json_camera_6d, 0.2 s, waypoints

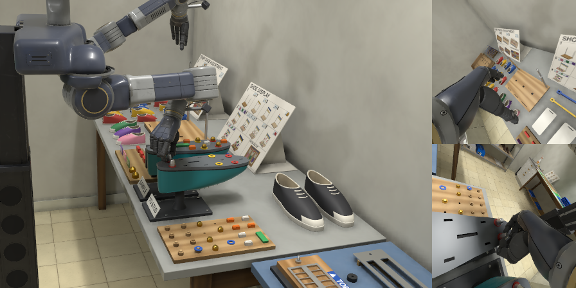R -152 55 1618, -8 96 28, -33 24 -91, 5, tips 17 31 106, 18 60 108, 6 43 73, -10 40 66, -21 39 59. L -134 -399 2075, -6 94 33, -1 33 -94, 96, tips 15 12 123, 21 -106 124, 4 -106 125, -13 -107 122, -28 -104 102. Base. Camera 753, 6 -94 -33
{"right": {"position": [-0.152, 0.055, 1.618], "rotation": [0.939, 0.164, -0.302, -0.335, 0.244, -0.910], "gripper": 0.005, "thumb": [0.017, 0.031, 0.106], "index": [0.018, 0.060, 0.108], "middle": [0.006, 0.043, 0.073], "ring": [-0.010, 0.040, 0.066], "little": [-0.021, 0.039, 0.059]}, "left": {"position": [-0.134, -0.399, 2.075], "rotation": [0.998, 0.062, 0.006, -0.015, 0.329, -0.944], "gripper": 0.096, "thumb": [0.015, 0.012, 0.123], "index": [0.021, -0.106, 0.124], "middle": [0.004, -0.106, 0.125], "ring": [-0.013, -0.107, 0.122], "little": [-0.028, -0.104, 0.102]}, "base": [0.000, 0.000, 0.000]}

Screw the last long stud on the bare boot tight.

{"right": {"position": [-0.152, 0.054, 1.619], "rotation": [0.866, 0.213, -0.452, -0.493, 0.209, -0.845], "gripper": 0.000, "thumb": [0.018, 0.040, 0.103], "index": [0.019, 0.053, 0.104], "middle": [0.006, 0.043, 0.071], "ring": [-0.010, 0.040, 0.063], "little": [-0.021, 0.040, 0.056]}, "left": {"position": [-0.133, -0.399, 2.076], "rotation": [0.998, 0.061, 0.005, -0.016, 0.328, -0.944], "gripper": 0.096, "thumb": [0.015, 0.012, 0.123], "index": [0.021, -0.106, 0.124], "middle": [0.004, -0.106, 0.125], "ring": [-0.013, -0.107, 0.122], "little": [-0.028, -0.104, 0.102]}, "base": [0.000, 0.000, 0.000]}
